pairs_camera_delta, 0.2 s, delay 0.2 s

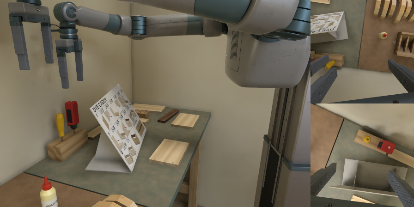R -329 -89 940, -1 95 30, 9 -30 95, 128. L -363 -127 723, 0 95 30, -8 30 -95, 128. Base. Camera 538, 0 -95 -30

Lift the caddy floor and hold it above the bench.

R: position x=+57 y=-30 z=+116 rotation rx=+0.7 ry=+1.6 rz=+0.2 | L: position x=+0 y=-1 z=+2 rotation rx=-0.1 ry=+0.0 rz=+0.0 | base forward=+0 left=+0 turn_left=+0.0
